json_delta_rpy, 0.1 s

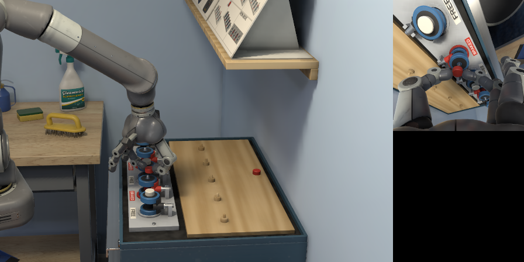R 464 -126 90, 14 11 -98, -56 83 2, 19, tips 0 -24 158, 30 101 173, 0 18 160, -30 100 173. Base. Camera -168 -1582 799, 44 83 -35, 89 -46 2

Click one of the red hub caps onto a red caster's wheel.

{"arm": {"position": {"x": -0.8, "y": 0.2, "z": -0.2}, "rotation": {"roll": 0.1, "pitch": 0.2, "yaw": 0.0}, "grip": 0.03}}
